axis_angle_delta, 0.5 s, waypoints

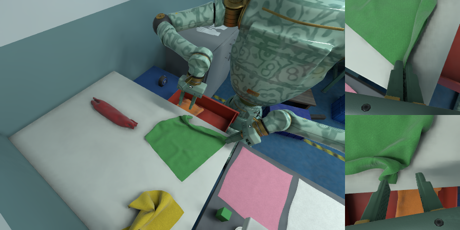R 433 -216 875, 24 -3 -97, 19 -98 7, 40. L 434 19 808, 45 -54 -71, -89 -29 -34, 2. Base. Camera 854 4 1405, -50 -34 -79, -61 79 4

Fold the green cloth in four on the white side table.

right position: 0.0 -0.1 0.1; rotation: 0.30 -0.50 -0.81 0.5
left position: 0.0 0.0 0.1; rotation: 0.94 -0.21 0.28 0.3; gripper: 0.4
base: 0.0 0.0 0.0
